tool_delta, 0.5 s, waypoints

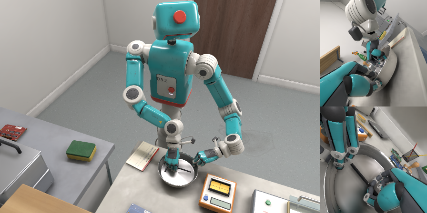R 73 802 550, 17 98 -5, -26 0 -97, 0, tips 12 23 71, 12 35 72, 4 29 46, -6 26 41, -14 26 37. L 143 779 554, -48 87 -14, 83 50 24, 0, tips 10 -27 82, 14 -35 83, 4 -35 83, -7 -27 38, -14 -27 35. Camera 814, 1 66 75, 100 -1 0

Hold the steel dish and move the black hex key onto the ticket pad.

R505505468500500500501t501506498i501494498m500500497r500500499l500501498 L499501500500500500501t501487495i499509496m499509495r500501500l500500500
